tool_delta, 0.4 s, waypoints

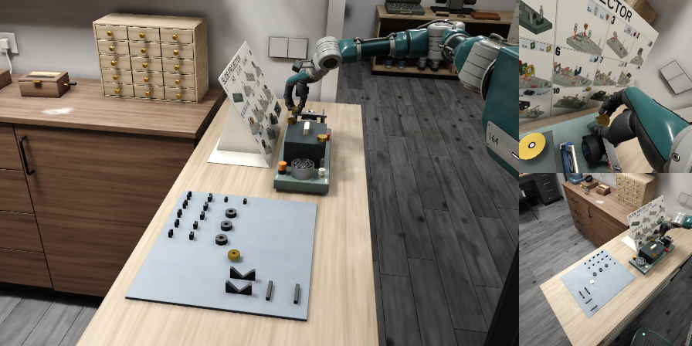R 126 572 1447, -1 100 -1, -61 0 79, 19, tips 15 31 124, 24 64 126, 6 67 125, -10 40 65, -21 39 59. Base. Camera 695, 1 49 87, 100 -2 0

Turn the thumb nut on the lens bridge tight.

R500500500500500500483t502520494i498488496m500489496r500500495l500500495 B500500500
